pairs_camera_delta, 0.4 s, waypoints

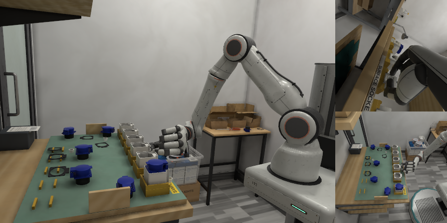R -69 148 888, -93 13 -34, 35 7 -94, 3, tips 25 49 155, 25 83 157, 9 64 89, -14 60 79, -31 60 72. Base. Camera 380, 5 -98 -19

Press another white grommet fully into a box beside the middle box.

position x=-4 y=+1 z=-2 rotation rx=-0.2 ry=+0.1 rz=+0.3 grip=-3 thumb thumb_x=+1 thumb_y=+6 thumb_z=-3 index index_x=+1 index_y=-6 index_z=-3 middle middle_x=+0 middle_y=-1 middle_z=+1 ring ring_x=+0 ring_y=+0 ring_z=+0 little little_x=+1 little_y=+0 little_z=+0
